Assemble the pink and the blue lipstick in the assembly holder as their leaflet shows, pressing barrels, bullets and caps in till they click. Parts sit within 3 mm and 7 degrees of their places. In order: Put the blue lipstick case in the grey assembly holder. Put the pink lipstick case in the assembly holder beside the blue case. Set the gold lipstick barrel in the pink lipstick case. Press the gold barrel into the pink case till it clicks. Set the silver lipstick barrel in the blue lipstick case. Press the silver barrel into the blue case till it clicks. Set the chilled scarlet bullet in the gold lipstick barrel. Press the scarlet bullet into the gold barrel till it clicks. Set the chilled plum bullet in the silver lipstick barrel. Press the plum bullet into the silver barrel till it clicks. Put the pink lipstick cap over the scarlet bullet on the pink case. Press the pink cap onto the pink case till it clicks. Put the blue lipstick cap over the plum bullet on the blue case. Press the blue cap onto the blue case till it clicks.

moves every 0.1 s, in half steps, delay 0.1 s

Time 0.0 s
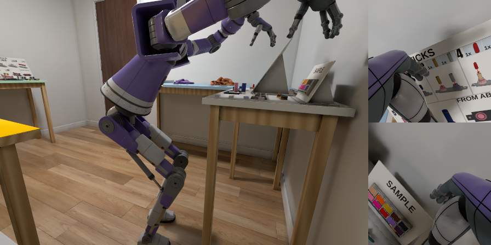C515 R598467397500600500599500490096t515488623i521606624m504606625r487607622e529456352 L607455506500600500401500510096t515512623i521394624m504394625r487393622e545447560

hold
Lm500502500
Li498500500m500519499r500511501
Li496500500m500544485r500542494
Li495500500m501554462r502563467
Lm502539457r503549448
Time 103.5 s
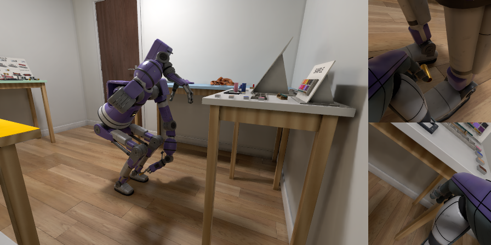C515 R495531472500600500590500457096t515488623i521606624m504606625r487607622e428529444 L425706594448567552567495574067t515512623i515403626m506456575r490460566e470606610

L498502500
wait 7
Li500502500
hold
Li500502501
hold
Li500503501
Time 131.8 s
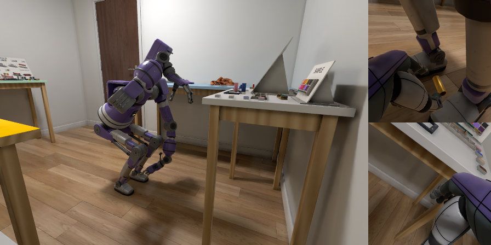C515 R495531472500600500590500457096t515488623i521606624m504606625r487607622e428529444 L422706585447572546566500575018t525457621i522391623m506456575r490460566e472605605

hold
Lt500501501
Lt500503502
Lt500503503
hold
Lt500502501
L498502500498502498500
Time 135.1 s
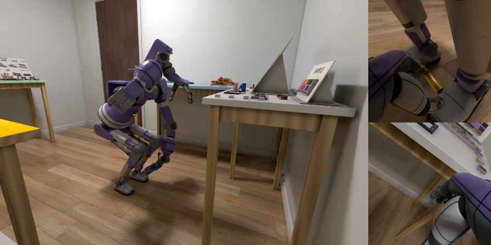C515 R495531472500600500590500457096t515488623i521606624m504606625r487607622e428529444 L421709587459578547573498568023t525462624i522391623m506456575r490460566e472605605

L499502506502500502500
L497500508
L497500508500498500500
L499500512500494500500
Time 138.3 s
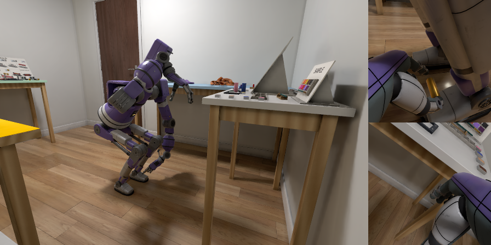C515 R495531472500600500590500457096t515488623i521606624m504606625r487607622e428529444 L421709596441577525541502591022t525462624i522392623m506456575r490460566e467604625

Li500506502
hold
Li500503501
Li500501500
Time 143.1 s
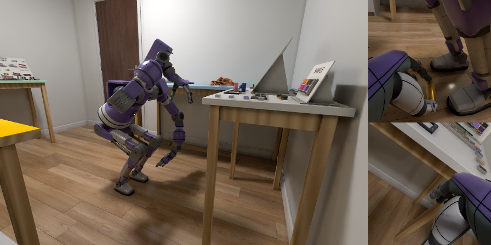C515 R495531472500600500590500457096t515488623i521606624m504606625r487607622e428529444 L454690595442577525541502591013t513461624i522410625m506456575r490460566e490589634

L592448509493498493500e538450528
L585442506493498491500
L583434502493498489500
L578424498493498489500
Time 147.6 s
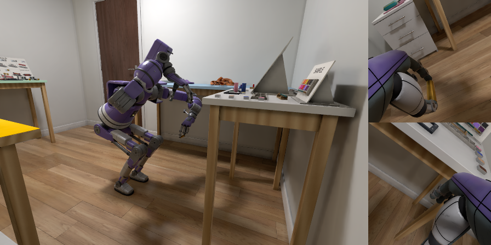C515 R495531472500600500590500457096t515488623i521606624m504606625r487607622e428529444 L500598536483598492538514591013t513461624i522410625m506456575r490460566e517545634

L514402464495500493500e515456476
L514400470495500495500e512456480
L517398472495498495500e510456481
L517400474495498493500e508458481
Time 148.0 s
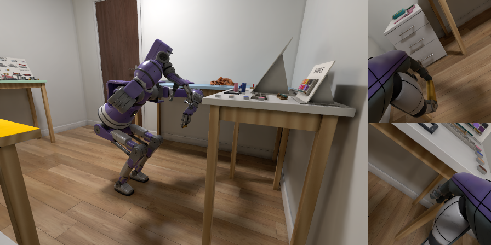C515 R495531472500600500590500457096t515488623i521606624m504606625r487607622e428529444 L504576528488599488538516591013t513461624i522410625m506456575r490460566e520535629

L515408478495500495500e506460483
L512420480495500495500e506466479
L512436482e504468481
L508452487498500498500e502474484
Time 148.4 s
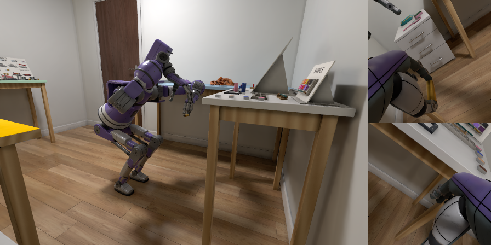C515 R495531472500600500590500457096t515488623i521606624m504606625r487607622e428529444 L507560524492599485538517591013t513461624i522410625m506456575r490460566e521529625

L503474494498500498500e501490492
L502492498
hold
hold
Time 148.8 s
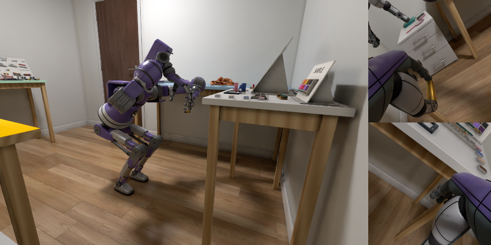C515 R495531472500600500590500457096t515488623i521606624m504606625r487607622e428529444 L507555522493598484538517591013t513461624i522410625m506456575r490460566e521526623

hold
R500496500e498494500 L500496500e500506498
R500486500e498486502 L500488500e500512496
R498476500e496478502 L498478500e497508494
R498468502e495470505 L498468500e495500493
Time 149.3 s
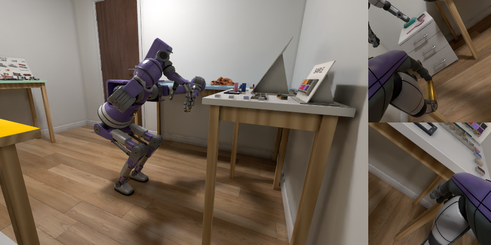C515 R495528472500600500590500457096t515488623i521606624m504606625r487607622e428526444 L507552523493598484538517591013t513461624i522410625m506456575r490460566e521527622

R498460500e493458505 L500458500e493490493
R498452500e493452507 L500452502e493482491
R498448500e495452507 L498450500500500498500e493478491
R500452502500500498500e495456507 L500454500e491476491
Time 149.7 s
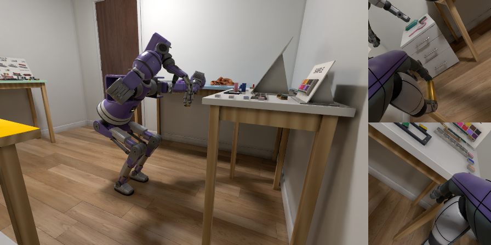C515 R494518472500600500590500457096t515488623i521606624m504606625r487607622e427516446 L507542523494598484539517591013t513461624i522410625m506456575r490460566e519523620

R500458500e491458507 L500458500e489472493
R500458500e489456507 L500458500e489468495
R500456500e491452507 L500454500e489466493
R500462500e491456505 L500460500e489470495
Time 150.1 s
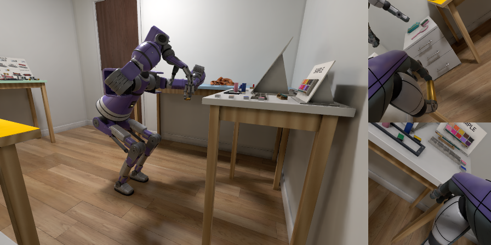C515 R494508473501600500590499457096t515488623i521606624m504606625r487607622e425506447 L507532523494598484539517591013t513461624i522410625m506456575r490460566e517517619

R500464500e491460505 L500466500e489470495
R500462500e491460505 L500464500e488468497
R500460500e491456507 L500460500e487466496
R500456500e489452507 L500456500e487464496
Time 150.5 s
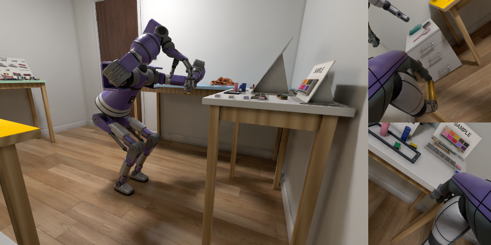C515 R494499473501600500590499457096t515488623i521606624m504606625r487607622e423497449 L507523523494598484539517591013t513461624i522410625m506456575r490460566e515510618

R500456500e491452507 L500456500e487464496
R500458500e491452507 L500458500e489464495
R502460500e491454505 L500460500e489464495
R500460500e493456505 L500460500e489466495
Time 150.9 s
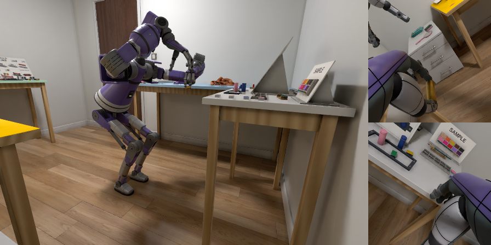C515 R495490473501600500590499457096t515488623i521606624m504606625r487607622e421486450 L507514523494598484539517591013t513461624i522410625m506456575r490460566e512502617

R500464500e493460505 L500464498e489468495
R502464500e493458505 L500462498e489466495
R502460500e495456505 L502458500e489466493
R500456500e495454505 L502458502e491466493
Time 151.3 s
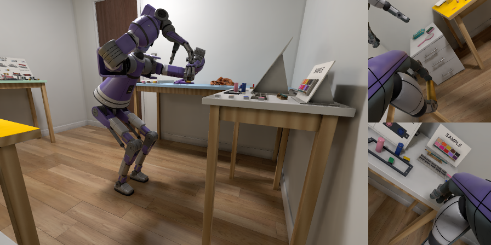C515 R495483473501600500590499457096t515488623i521606624m504606625r487607622e420479451 L507506523494598484539517591013t513461624i522410625m506456575r490460566e510496616

R500458498e495456505 L500460500e491468493
R500460498e495458505 L500460500e491468493
R500460500e497456504 L502460500e491466493
R500460500e497456504 L502460500e491468491
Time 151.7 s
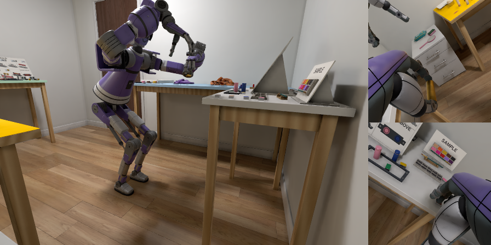C515 R495473472501600500590499457096t515488623i521606624m504606625r487607622e419470452 L507497523494598484539517591013t513461624i522410625m506456575r490460566e508489615

R502462500e497458504 L500462500e491470491
R502472500e494462503 L500470498e491474493
R502480500e494470503 L500478498500500502500e493484493
R500488498500500502500e498482502 L500488500e495496491
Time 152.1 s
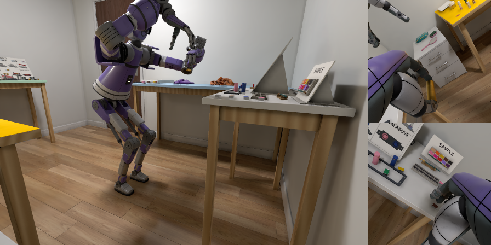C515 R495466472501600500590499457096t515488623i521606624m504606625r487607622e418461453 L507490522494598484539517591013t513461624i522410625m506456575r490460566e506482613

Le497504490
hold
hold
hold
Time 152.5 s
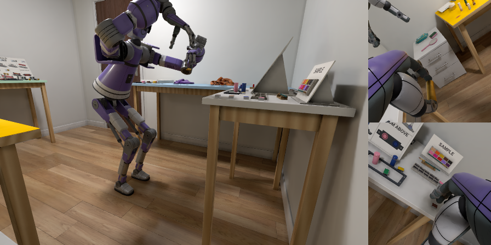C515 R495465472500600500590500457096t515488623i521606624m504606625r487607622e417459453 L507489523493598484538518591013t513461624i522410625m506456575r490460566e505483612

B502502499
B506505497
B512510495
R504500501 B518515492
B524519489
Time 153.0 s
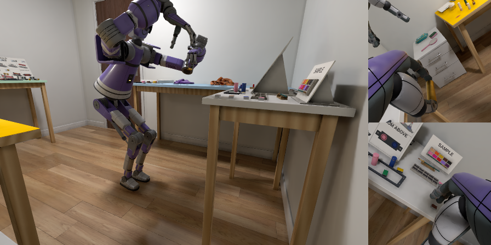C515 R498465472500600500590500456096t515488623i521606624m504606625r487607622e422459454 L511489522493598484540517590013t513461624i522410625m506456575r490460566e512482612

B528523486
B533527484
B536529483
B540532481
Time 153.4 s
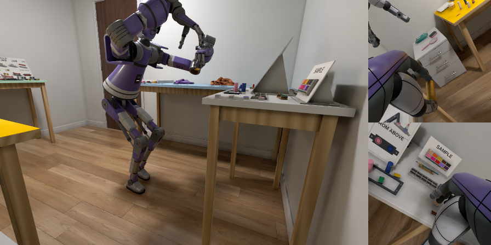C515 R510465472500600500588500452096t515488623i521606624m504606625r487607622e433459457 L525489521492598484543517588013t513461624i522410625m506456575r490460566e531482610

B543534480
B544535480
B544535480
B544536479
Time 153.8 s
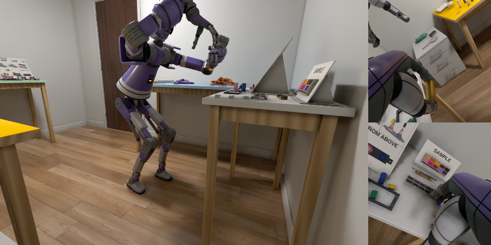C515 R527465470500600500585500447096t515488623i521606624m504606625r487607622e450459460 L545489518491598485549517586013t513461624i522410625m506456575r490460566e556482606

B543535479
B542534480
B540531482
B536529483
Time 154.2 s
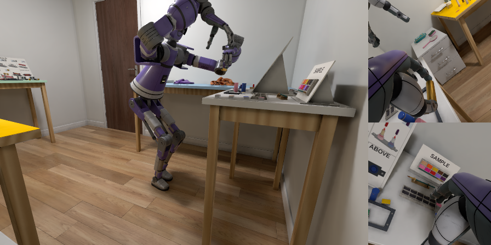C515 R544465467500600500581500442096t515488623i521606624m504606625r487607622e466459462 L565489514490598485554518582013t513461624i522410625m506456575r490460566e581482602

B532526485
B528523486
B523518489
B517514492
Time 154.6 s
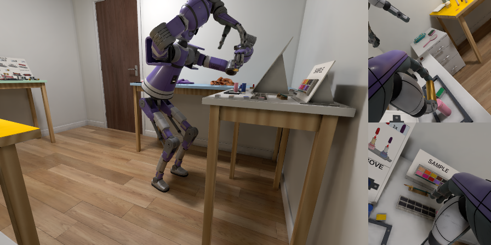C515 R556465464499600500579500438096t515488623i521606624m504606625r487607622e476458463 L579489510489598486558518580013t513461624i522410625m506456575r490460566e598482597

B511510495
B506505497
hold
hold
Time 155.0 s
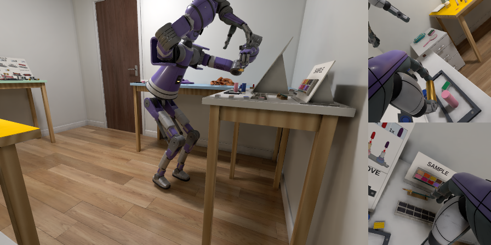C515 R559465463499600500578500437096t515488623i521606624m504606625r487607622e479458463 L583489509489598486559518579013t513461624i522410625m506456575r490460566e602482596

hold
hold
hold
hold
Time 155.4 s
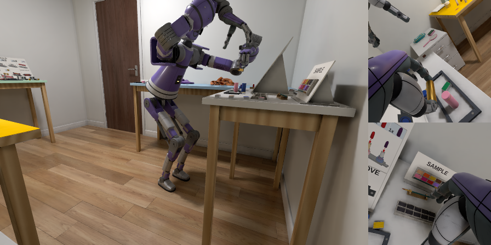C515 R559465463500600500578500437096t515488623i521606624m504606625r487607622e479458463 L583489509489598486559518579013t513461624i522410625m506456575r490460566e602482596

hold
L508504517
L519508536500498500500
L526512551502496500500
